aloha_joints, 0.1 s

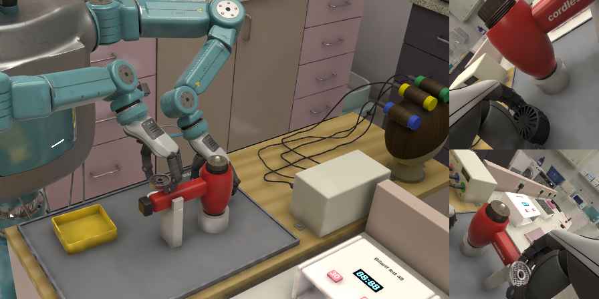R joints 114 1 -100 103 -118 81 -81, 473 84 159, 1 0 -100, 99 13 1, 38, tips 15 19 124, 21 72 125, 4 72 125. L joints 106 61 -124 133 31 -73 105, 452 266 32, 0 0 -100, -96 -27 0, 66, tips 15 -6 124, 21 -88 125, 4 -87 125. Torso joints 229. Base. Camera 1184 -571 855, -54 65 -54, 74 67 7
[1.844, 1.062, -2.156, 2.326, 0.541, -1.269, 1.839, 0.69, 0.015, -0.006, 0.124, 0.021, -0.088, 0.125, 0.004, -0.087, 0.125, 1.986, 0.024, -1.748, 1.797, -2.057, 1.421, -1.414, 0.40, 0.015, 0.019, 0.124, 0.021, 0.072, 0.125, 0.004, 0.072, 0.125, 0.229, 0.000, 0.000, 0.000]

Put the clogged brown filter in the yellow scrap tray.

[1.874, 1.077, -2.138, 2.347, 0.582, -1.284, 1.813, 0.69, 0.015, -0.006, 0.124, 0.021, -0.087, 0.126, 0.004, -0.087, 0.125, 1.978, 0.021, -1.756, 1.794, -2.058, 1.416, -1.416, 0.24, 0.015, 0.030, 0.123, 0.021, 0.066, 0.124, 0.004, 0.070, 0.125, 0.229, 0.000, 0.000, 0.000]
